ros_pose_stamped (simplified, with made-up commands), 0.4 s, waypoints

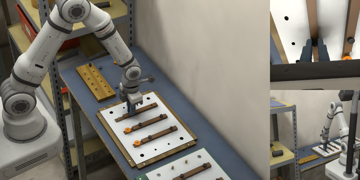R 470 -104 42, 0 0 -100, -8 -100 0, 12. Base. Camera -238 -1203 1344, 41 62 -67, 84 -55 0
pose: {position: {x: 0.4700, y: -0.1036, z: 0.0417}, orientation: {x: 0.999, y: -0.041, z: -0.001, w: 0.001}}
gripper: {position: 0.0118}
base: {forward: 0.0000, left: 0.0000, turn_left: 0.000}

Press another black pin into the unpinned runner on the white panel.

pose: {position: {x: 0.4710, y: -0.1042, z: 0.0425}, orientation: {x: 0.999, y: -0.041, z: -0.001, w: 0.001}}
gripper: {position: 0.0251}
base: {forward: 0.0001, left: 0.0000, turn_left: 0.000}
